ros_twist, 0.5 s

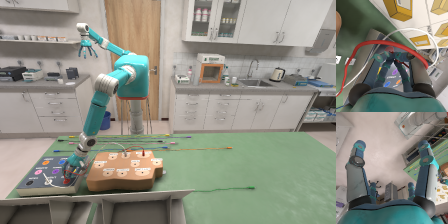R 399 -125 1396, -1 0 -100, 0 100 0, 126, tips 0 -73 123, 72 0 123, 0 72 123, -72 0 123. L 271 760 944, 48 35 -81, 1 92 40, 0, tips 0 11 120, 5 0 122, 0 -3 121, -15 0 122. Base. Camera -155 1350 1625, -10 -88 -47, -99 9 5

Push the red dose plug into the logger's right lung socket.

right_twist: {linear: {x: 0.000, y: 0.000, z: 0.000}, angular: {x: 0.00, y: 0.00, z: 0.00}}
right_gripper: {position: 0.126}
right_thumb: {thumb_x: 0.000, thumb_y: 0.000, thumb_z: 0.000}
right_index: {index_x: 0.000, index_y: 0.000, index_z: 0.000}
right_middle: {middle_x: 0.000, middle_y: 0.000, middle_z: 0.000}
right_ring: {ring_x: 0.000, ring_y: 0.000, ring_z: 0.000}
left_twist: {linear: {x: 0.006, y: -0.002, z: -0.009}, angular: {x: 0.00, y: 0.00, z: 0.00}}
left_gripper: {position: 0.000}
left_thumb: {thumb_x: 0.000, thumb_y: 0.016, thumb_z: 0.018}
left_index: {index_x: 0.014, index_y: 0.000, index_z: 0.036}
left_middle: {middle_x: 0.000, middle_y: -0.015, middle_z: 0.034}
left_ring: {ring_x: -0.016, ring_y: 0.000, ring_z: 0.032}
cmd_vel: {linear: {x: 0.000, y: 0.000}, angular: {z: 0.000}}
